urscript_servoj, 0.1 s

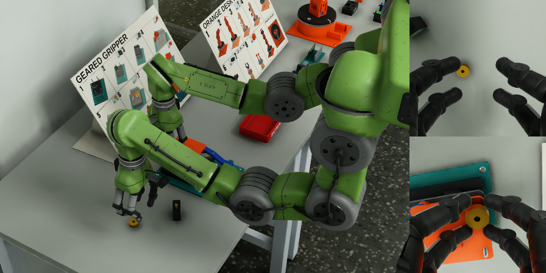R joints -21 39 6 61 129 135 161, 598 4 940, -1 -1 -100, 98 -18 0, 11, tips 19 -13 147, 18 14 146, -18 13 147, -18 -14 147. L joints 6 -1 56 58 117 151 20, 531 245 973, 0 0 -100, 1 100 0, 34, tips 19 25 147, 18 -25 147, -18 -24 147, -18 25 146. Torso joints 782. Base. Camera -109 1068 2130, 36 -65 -67, -88 -48 0
servoj([-0.3746, 0.6838, 0.1020, 1.0627, 2.2569, 2.3543, 2.8127]) # right
rq_move(233) # right
set_thumb([0.019, -0.013, 0.147]) # right
set_index([0.018, 0.014, 0.146]) # right
set_middle([-0.018, 0.013, 0.147]) # right
set_ring([-0.018, -0.014, 0.147]) # right
servoj([0.1055, -0.0125, 0.9843, 1.0202, 2.0496, 2.6390, 0.3567]) # left
rq_move(186) # left
set_thumb([0.019, 0.025, 0.147]) # left
set_index([0.018, -0.025, 0.147]) # left
set_middle([-0.018, -0.024, 0.147]) # left
set_ring([-0.018, 0.025, 0.146]) # left
set_torso([0.782])
set_base([0.000, 0.000, 0.0000])

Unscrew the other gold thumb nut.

servoj([-0.3746, 0.6738, 0.1032, 1.0799, 2.2582, 2.3542, 2.8642]) # right
rq_move(253) # right
set_thumb([0.019, -0.008, 0.147]) # right
set_index([0.018, 0.009, 0.146]) # right
set_middle([-0.018, 0.009, 0.146]) # right
set_ring([-0.018, -0.009, 0.147]) # right
servoj([0.1054, -0.0134, 0.9854, 1.0204, 2.0491, 2.6397, 0.3562]) # left
set_middle([-0.018, -0.025, 0.147]) # left
set_ring([-0.018, 0.025, 0.147]) # left
